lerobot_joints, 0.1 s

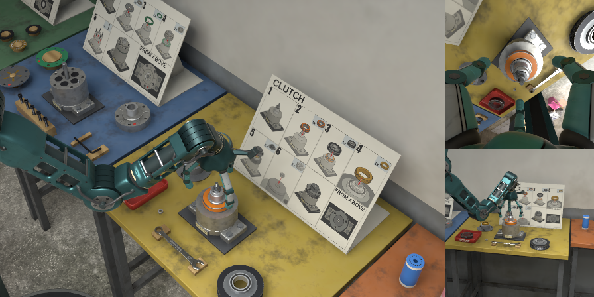R joints 1 33 97 30 -100 143, 567 48 970, 1 0 -100, -65 -76 0, 117, tips 0 -65 152, 60 35 152, -56 33 152. Torso joints 689. Camera 442 -976 2177, 10 69 -72, 99 -14 0
{"j1.pos": 0.7, "j2.pos": 33.4, "j3.pos": 96.7, "j4.pos": 30.0, "j5.pos": -100.0, "j6.pos": 143.0, "grip.pos": 79, "thumb_x.pos": 0.0, "thumb_y.pos": -65.0, "thumb_z.pos": 152.4, "index_x.pos": 60.3, "index_y.pos": 34.8, "index_z.pos": 152.3, "middle_x.pos": -56.4, "middle_y.pos": 32.6, "middle_z.pos": 152.1, "t1.pos": 689.4}

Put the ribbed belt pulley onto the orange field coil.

{"j1.pos": 3.1, "j2.pos": 37.5, "j3.pos": 97.3, "j4.pos": 32.5, "j5.pos": -105.7, "j6.pos": 143.6, "grip.pos": 92, "thumb_x.pos": 0.0, "thumb_y.pos": -75.9, "thumb_z.pos": 152.4, "index_x.pos": 68.2, "index_y.pos": 39.3, "index_z.pos": 152.1, "middle_x.pos": -64.2, "middle_y.pos": 37.5, "middle_z.pos": 152.1, "t1.pos": 689.3}
